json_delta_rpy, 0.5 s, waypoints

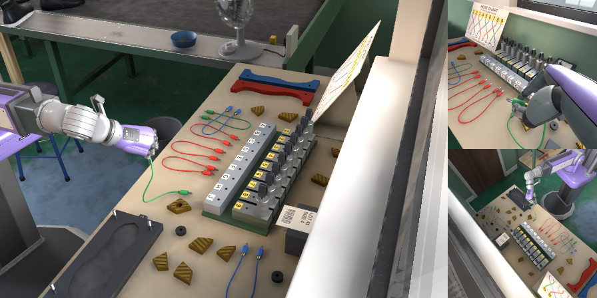R 619 204 205, -25 45 -86, 84 54 4, 0, tips 18 39 121, 16 62 122, 7 33 70, -8 29 64, -18 31 57. Base. Camera 1395 -474 962, -48 63 -61, 81 58 -4

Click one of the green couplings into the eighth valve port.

{"arm": {"position": {"x": 15.7, "y": -22.8, "z": -79.1}, "rotation": {"roll": -14.5, "pitch": -6.4, "yaw": 12.3}, "thumb": {"thumb_x": 0.9, "thumb_y": 17.0, "thumb_z": -8.0}, "index": {"index_x": 2.3, "index_y": -16.4, "index_z": -5.0}, "middle": {"middle_x": 0.0, "middle_y": 0.0, "middle_z": -0.2}, "ring": {"ring_x": -0.4, "ring_y": 0.3, "ring_z": -1.1}, "little": {"little_x": 0.6, "little_y": 0.2, "little_z": 0.5}}, "base": {"forward": -0.1, "left": 0.0, "turn_left": 0.0}}
